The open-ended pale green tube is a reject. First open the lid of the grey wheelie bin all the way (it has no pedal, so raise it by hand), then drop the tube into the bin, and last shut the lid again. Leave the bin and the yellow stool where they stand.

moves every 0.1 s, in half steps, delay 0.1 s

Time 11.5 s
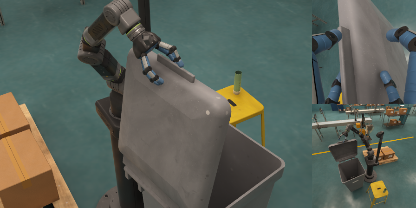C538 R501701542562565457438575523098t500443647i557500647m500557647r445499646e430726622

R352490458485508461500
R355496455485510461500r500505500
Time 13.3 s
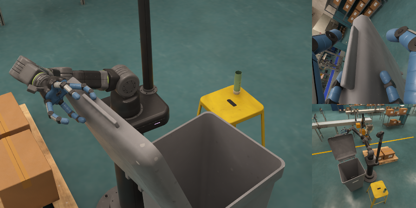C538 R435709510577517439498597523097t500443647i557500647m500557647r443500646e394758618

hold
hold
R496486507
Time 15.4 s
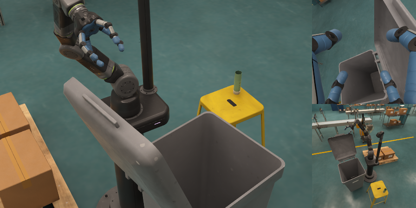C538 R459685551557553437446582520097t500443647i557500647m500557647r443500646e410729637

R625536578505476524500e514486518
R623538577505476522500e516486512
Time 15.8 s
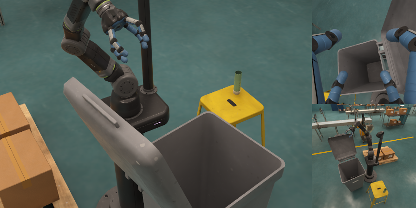C538 R479691563557562446433573513097t500443647i557500647m500557647r443500646e411726641

R621546577504476519500e522486501
R619548578504474517500e525486498
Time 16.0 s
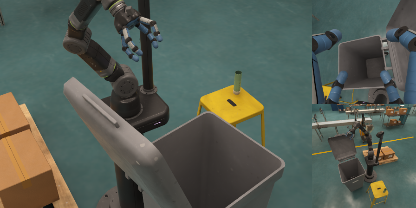C538 R489695570557566450429569510097t500443647i557500647m500557647r443500646e413725642

R619550578504474517500
R617552580504474517500e529492474
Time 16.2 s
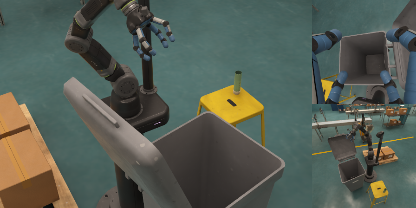C538 R499699576557569455424565505097t500443647i557500647m500557647r443500646e415724642

R617554580504474515500e533494467
R614556581504474515500e537498456
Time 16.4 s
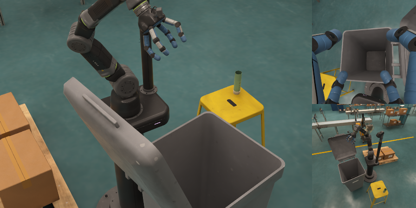C538 R508703582556572460421561500097t500443647i557500647m500557647r443500646e417723641

R612558581504474515500e542496463
R610558582505474514500e546496462
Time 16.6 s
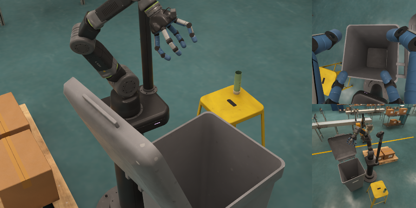C538 R518708589556575465419558496097t500443647i557500647m500557647r443500646e420723638

R609560584503474513500e550496465
R607562585503474513500e555498460
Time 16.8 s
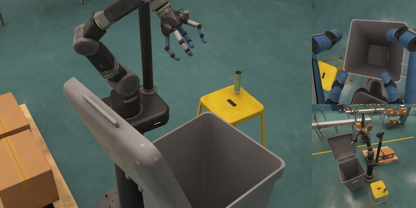C538 R527712596555578470417555490097t500443647i557500647m500557647r443500646e424722635

R606564587503474513500e560498463
R604566589503474511500
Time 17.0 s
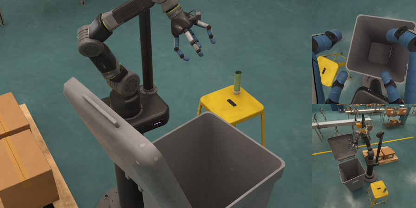C538 R535718603554580474416552485097t500443647i557500647m500557647r443500646e428722632

R602566588503474511500e563494476
R598568589504474509500e567496479
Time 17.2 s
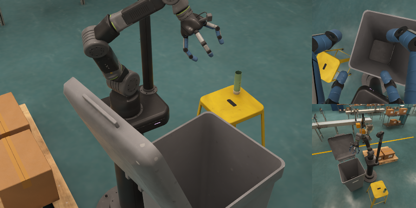C538 R544723610553582479415549479097t500443647i557500647m500557647r443500646e433722629

R597570591502474509500
R592572594502474509500
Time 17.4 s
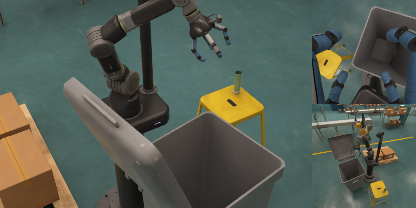C538 R552728617552584483416547473097t500443647i557500647m500557647r443500646e439721627

R592572596502474509500e572498491
R588574595501474506500e574500493
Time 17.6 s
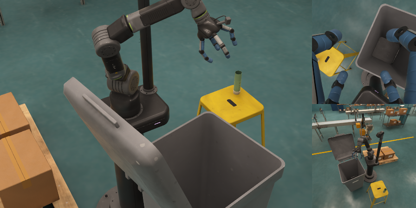C538 R559734625550585487417544467097t500443647i557500647m500557647r443500646e444721627

R585576599501472506500e574498499
R583576600501474506500e576502500
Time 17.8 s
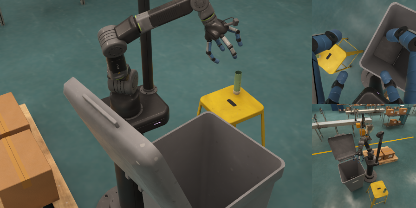C538 R567740633549587491418543461097t500443647i557500647m500557647r443500646e450720626

R578578601501474506500e583508495
R576578603501474504500
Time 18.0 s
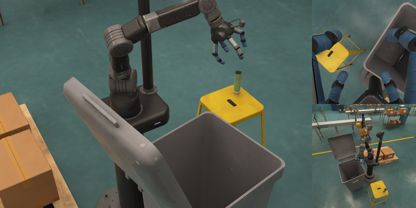C538 R573747641548588495420541455097t500443647i557500647m500557647r443500646e456720627

R574580604499474504500
R569582607499474504500
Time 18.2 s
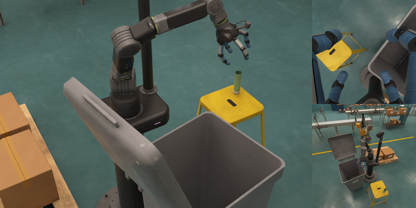C538 R580753650547588498423540450097t500443647i557500647m500557647r443500646e463721626

R564584608500474502500
R560584611500476502500
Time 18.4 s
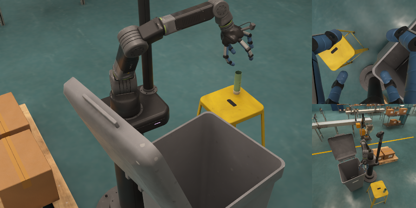C538 R585760658546589501427539444097t500443647i557500647m500557647r443500646e470722627

R557584613500476500500
R553586614498476500500
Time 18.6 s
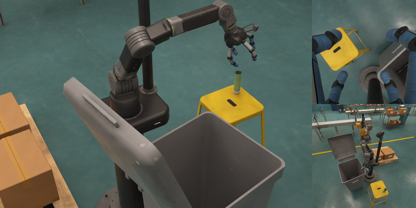C538 R590767667545589504430538439097t500443647i557500647m500557647r443500646e477723628

R548588615498476500500
R542588617498476500500
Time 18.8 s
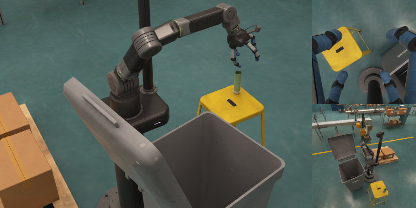C538 R594774676545589507434538435097t500443647i557500647m500557647r443500646e484725630

R537588618499478498500
R533588619497478497500
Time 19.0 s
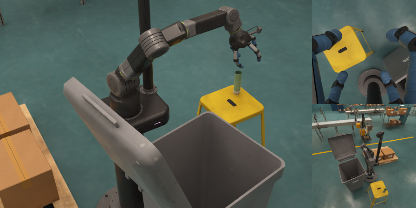C538 R598781686544589509439537430097t500443647i557500647m500557647r443500646e491728632

R529588620497480495500
R522588621497480495500e563528552
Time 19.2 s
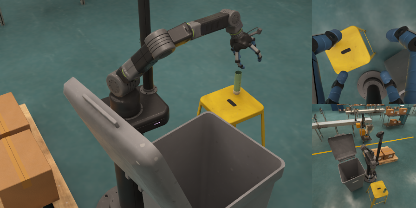C538 R601788695544589511443537426097t500443647i557500647m500557647r443500646e497730635

R518588620497480495500e558528557
R512588620497480495500
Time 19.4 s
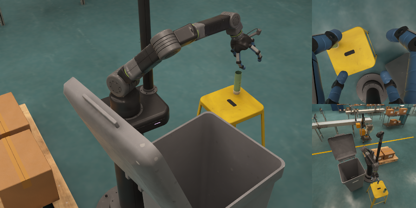C538 R603795705544589513448537423097t500443647i557500647m500557647r443500646e503733639

R508588621498480493500
R501590622498482493500
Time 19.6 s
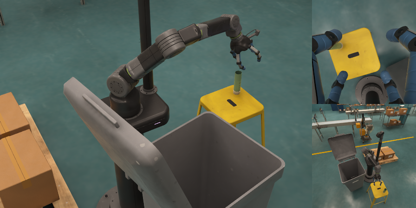C538 R604802715545588514453537420097t500443647i557500647m500557647r443500646e507735644

R497588623498482491500
R493588624498484491500
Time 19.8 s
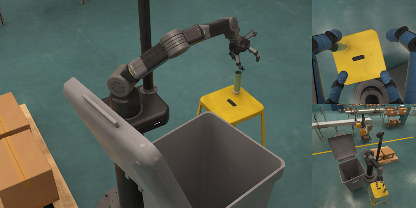C538 R604810725546588516458537417097t500443647i557500647m500557647r443500646e512738649

R487586620498484491500
R485580614498486491500
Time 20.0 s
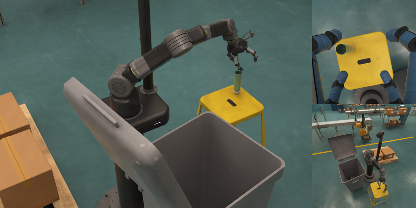C538 R604817735547587517463537415097t500443647i557500647m500557647r443500646e516742654

R484570599498488491500
R486554577500490492500
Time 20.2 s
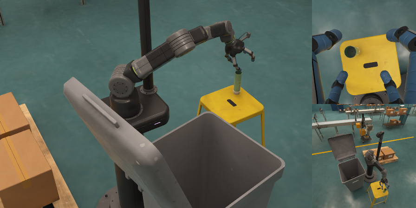C538 R602823744548586519467537413097t500443647i557500647m500557647r443500646e519745660

R489538555499492494500
R492522531
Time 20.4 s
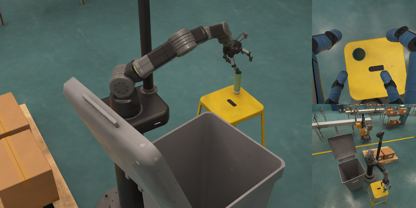C538 R601828751549585520470538412097t500443647i557500647m500557647r443500646e520747665

R496510516
hold
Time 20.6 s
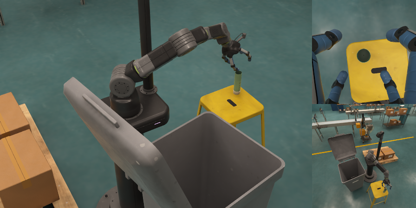C538 R601829753550584520472538412097t500443647i557500647m500557647r443500646e521748668

hold
hold
R500518500t500505500i495500500m500495500r505500500
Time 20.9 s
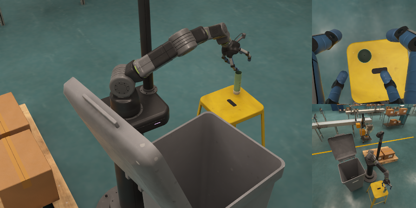C538 R601829754550584520472538412097t500443647i557500647m500557647r443500646e521749668

R502540500
R502572499r505500500
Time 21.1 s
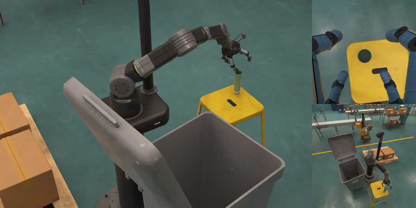C538 R601831754550584520472538412093t500446647i555500647m500555647r445500646e521749668

R504592499t500505500i495500500m500495500r505500500
R502602499t500505500i495500500m500495500r505500500
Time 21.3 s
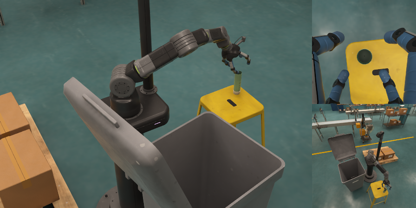C538 R601836753550584520472538412088t500448647i553500647m500552647r447500646e522751669

R500602500t500505500i495500500m500495500r505500500
R498592500t500505500i495500500m500495500r505500500
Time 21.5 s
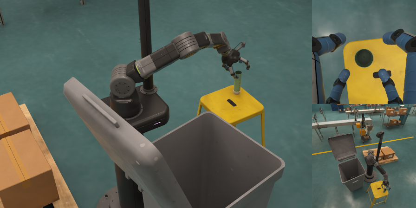C538 R601845753550584520472538412082t500452647i550500647m500549647r450500646e524754670

R498582501t500505500i495500500m500495500r505500500
R500568498t500505500i495500500m500495500r505500500
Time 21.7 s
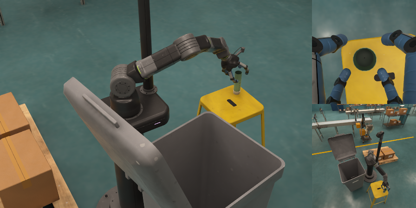C538 R601852753550584520472538412077t500454647i547500647m500547647r453500647e526757672

R500552502t500505500i495500500m500495500r505500500
R500532500t500505500i495500500m500495500r505500500
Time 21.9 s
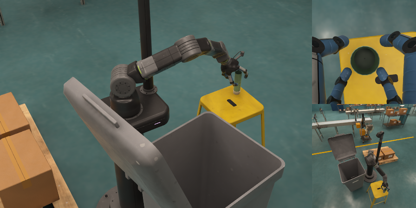C538 R601858753550584520472538412071t500457647i544500647m500544647r456500647e527760673

R500516500t500506500i494500500m500494500r505500500
Rt500506500i494500500m500494500r505500500
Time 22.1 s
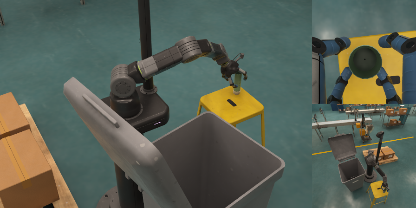C538 R601860754550584520472538412065t500460647i542500647m500541647r458500647e527761674

Rt500506500i494500500m500494500r505500500
Rt500506500i494500500m500494500r505500500
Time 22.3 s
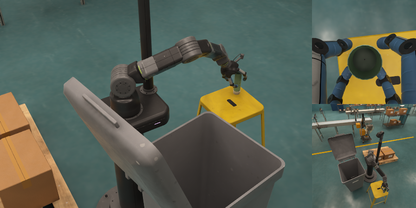C538 R601861753550584520472538412058t500464647i538500647m500538647r461500647e528762674

Rt500506500i494500500m500494500r505500500
Rt500506500i494500500m500494500r505500500
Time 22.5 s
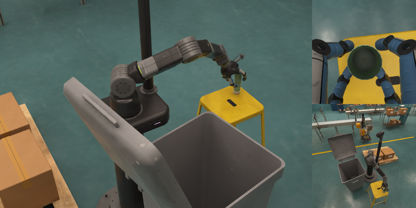C538 R601861753550584520472538412051t500468647i535500647m500535647r464500647e528762674

Rt500506500i494500500m500494500r505500500
Rt500506500i494500500m500494500r505500500
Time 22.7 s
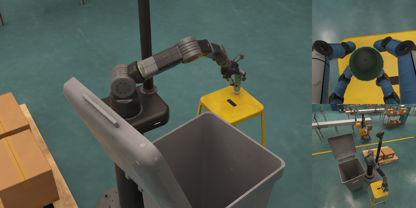C538 R601861753550584520472538412045t500471647i531500647m500531647r467500647e528762674

Rt500500499i494500499m500499499r505500500
Ri499500499r505500500
